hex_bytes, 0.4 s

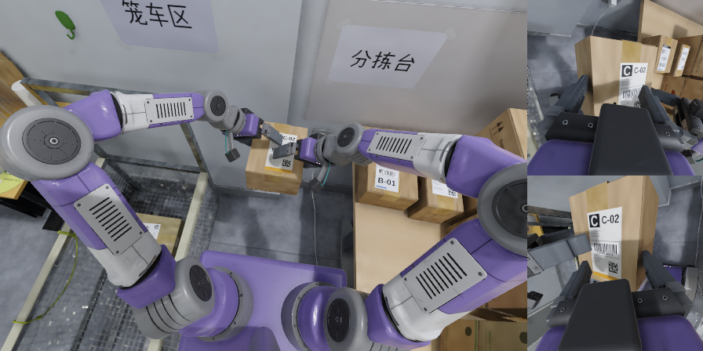R 80 631 370, -50 80 33, 85 52 1, 94. L -1 631 430, 55 82 16, 82 -49 -29, 94. Camera 1612, 0 89 45, 100 0 0

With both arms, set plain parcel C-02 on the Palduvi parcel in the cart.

71B488A538227ED7F30007054745C980F8087F0000
